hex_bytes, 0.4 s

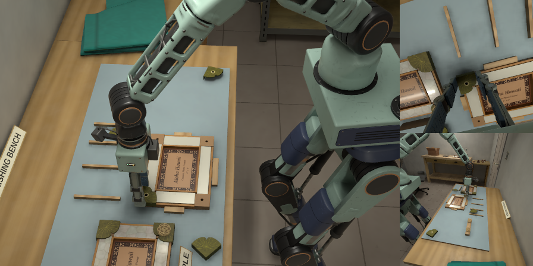R -148 982 716, 0 100 0, 7 0 100, 47. Base. Camera 1037, -1 74 67, 100 1 0

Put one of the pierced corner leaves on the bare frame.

7F281684B800800800B69800800800
